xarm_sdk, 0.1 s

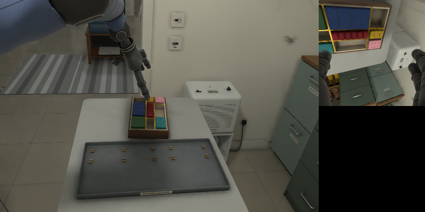R 855 145 182, 45 21 -87, 19 93 32, 152, tips 0 -91 177, 15 87 179, -15 87 179. Base. Camera 574 -821 677, 29 80 -53, 95 -31 6
arm.set_servo_cartesian([854.9, 144.6, 182.0, 159.6, 21.9, 160.2])
arm.set_gripper_position(850)
arm.move_thumb(0.0, -90.6, 177.1)
arm.move_index(15.2, 87.1, 178.9)
arm.move_middle(-15.2, 87.4, 179.0)
base.move(0.0, 0.0, 0.0)

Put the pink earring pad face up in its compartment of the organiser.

arm.set_servo_cartesian([818.0, 127.0, 207.6, 148.7, 30.4, 155.4])
arm.move_thumb(0.0, -91.9, 177.1)
arm.move_index(15.2, 90.4, 178.1)
arm.move_middle(-15.2, 90.8, 177.8)
